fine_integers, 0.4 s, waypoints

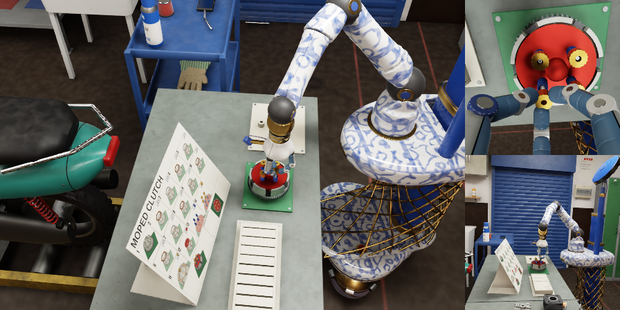R 484 135 121, 0 0 -100, -76 -65 0, 13, tips 0 -14 146, 14 8 146, -13 6 145. Base. Camera 735 972 1212, -9 -64 -76, -99 15 -1
48383,13513,12143,28523,-13082,-11,1323,0,-1366,14561,1417,765,14591,-1272,601,14535,0,0,0

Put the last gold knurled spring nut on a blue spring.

48383,13513,11943,28508,-13175,-19,28,0,-371,14074,-2,-113,13787,29,202,13934,35,1,0
